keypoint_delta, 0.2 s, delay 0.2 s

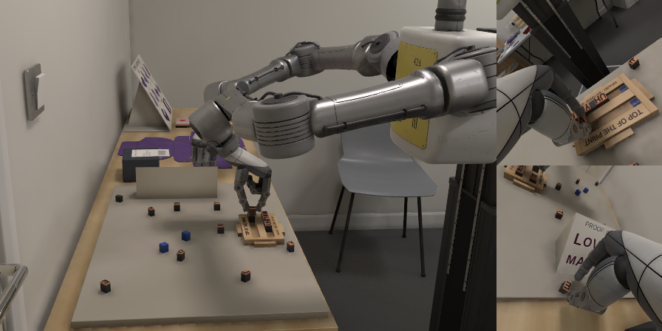R -101 516 1557, 0 100 0, -35 0 -94, 9, tips 16 32 134, 17 68 135, 7 47 80, -11 44 72. L 26 505 1259, 0 100 0, -99 0 -11, 4, tips 16 -35 134, 17 -64 136, 7 -48 75, -10 -44 66. Base. Camera 577, 1 31 95, 100 -3 0

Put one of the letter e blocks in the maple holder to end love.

R504517494503500504499500496t500499500i499502500m500500500r501500500 L500513501505500499496500498t500495499i500505499m500500500r500500500 B500500500
